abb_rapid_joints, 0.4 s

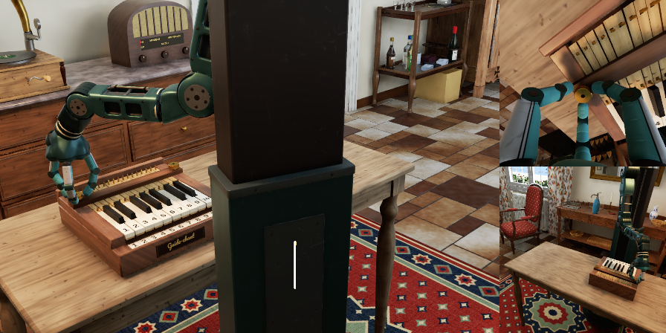R joints -57 7 85 -8 -53 -167, 312 333 117, 0 0 -100, -69 -73 0, 34, tips 0 -25 153, 22 12 153, -22 13 153. Torso joints 835. Base. Camera -926 364 680, 86 -33 -40, -37 -93 -3
MoveAbsJ [-56.8,6.6,85.1,-8.2,-52.6,-167.0], vmax, fine, tool0;
g_MoveTo 33.7;
Set_thumb [0.0,-25.5,152.9];
Set_index [21.6,12.5,152.6];
Set_middle [-21.7,12.6,152.8];
Set_torso [835.4];
Set_base [0.0,0.0,0.0];

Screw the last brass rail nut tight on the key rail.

MoveAbsJ [-57.0,6.6,85.0,-9.0,-52.6,-165.8], vmax, fine, tool0;
g_MoveTo 26.2;
Set_thumb [0.0,-21.5,151.9];
Set_index [18.1,10.5,151.6];
Set_middle [-17.7,10.0,151.8];
